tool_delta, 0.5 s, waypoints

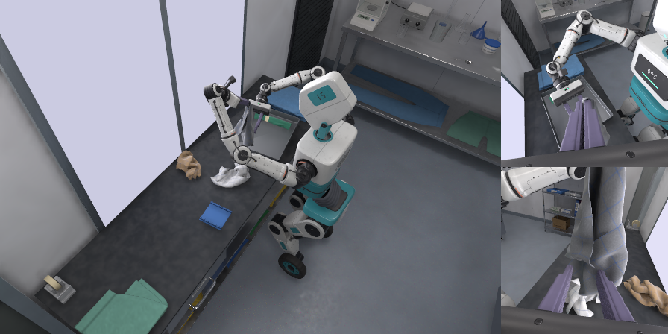R 75 1380 1369, -32 39 -86, -94 0 35, 44. L 38 1142 1321, 57 64 51, 67 -1 -74, 3. Base. Camera 1639, 4 78 62, 100 -6 0

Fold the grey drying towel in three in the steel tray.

R500500500500500500500 L510516513487500511503 B500500500
